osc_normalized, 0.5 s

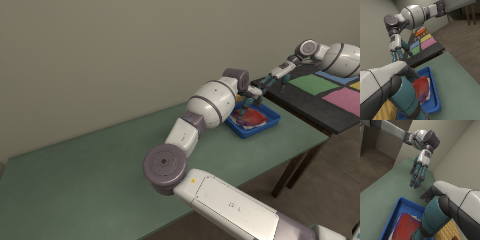R 679 -358 244, 6 13 -99, 32 94 14, 119, tips 22 -13 152, 30 128 154, 5 129 155. L 657 -144 232, 2 -8 -100, -4 100 -8, 119, tips 21 13 152, 30 -129 154, 6 -129 154. Base. Camera 278 513 773, 64 -41 -65, -58 -82 -5

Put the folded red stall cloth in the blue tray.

[-0.359, 0.223, 0.006, 0.044, -0.014, -0.151, -1.00, 0.000, 0.000, 0.000, 0.000, 0.000, 0.000, 0.000, 0.000, 0.000, -0.089, 0.635, 0.032, -0.087, -0.004, 0.229, -1.00, 0.000, 0.000, 0.000, 0.000, 0.000, 0.000, 0.000, 0.000, 0.000, 0.000, 0.000, 0.000]
